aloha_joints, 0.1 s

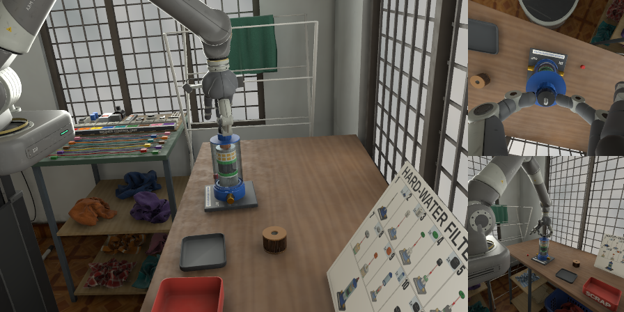R joints -22 33 4 98 -18 58 -101, 575 237 1060, 0 0 -100, -37 93 0, 33, tips 0 -29 158, 30 124 157, 0 27 160, -30 124 157. Torso joints 871. Base. Camera 844 -839 1437, -21 90 -38, 98 19 -8
[-0.382, 0.568, 0.062, 1.708, -0.312, 1.012, -1.764, 0.22, 0.000, -0.029, 0.158, 0.030, 0.124, 0.157, 0.000, 0.027, 0.160, -0.030, 0.124, 0.157, 0.871, 0.000, 0.000, 0.000]

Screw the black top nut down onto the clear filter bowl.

[-0.323, 0.576, 0.140, 1.705, -0.369, 1.015, -2.175, 0.21, 0.000, -0.029, 0.158, 0.030, 0.125, 0.156, 0.000, 0.027, 0.160, -0.030, 0.124, 0.158, 0.872, 0.000, 0.000, 0.000]
